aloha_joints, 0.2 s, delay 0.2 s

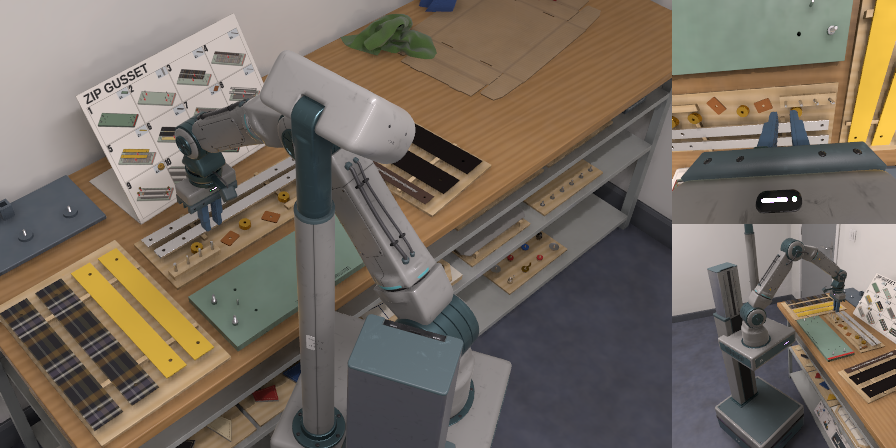R joints -70 34 -3 94 2 51 5, 263 504 106, 1 1 -100, -88 47 -1, 16. Torso joints 471. Base. Camera -816 -141 1379, 65 23 -72, 34 -94 0
[-1.228, 0.590, -0.052, 1.648, 0.029, 0.896, 0.091, 0.15, 0.471, 0.000, 0.000, 0.000]

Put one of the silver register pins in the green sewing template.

[-1.228, 0.664, -0.048, 1.656, 0.031, 0.814, 0.105, 0.15, 0.471, 0.000, 0.000, 0.000]
